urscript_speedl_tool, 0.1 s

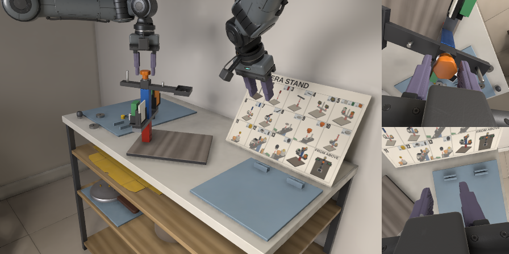R 206 234 811, 38 85 37, 69 0 -72, 43. L -147 233 1018, 0 100 0, -100 0 -4, 43. Base. Camera 511, 2 39 92, 100 -4 0

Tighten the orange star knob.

speedl(in_tool([0.000, 0.000, 0.000, 0.00, 0.00, 0.00]), a=5) # right
rq_move(139) # right
speedl(in_tool([0.000, 0.000, 0.000, -0.01, 0.02, -1.97]), a=5) # left
rq_move(140) # left
set_base([0.000, 0.000, 0.00])
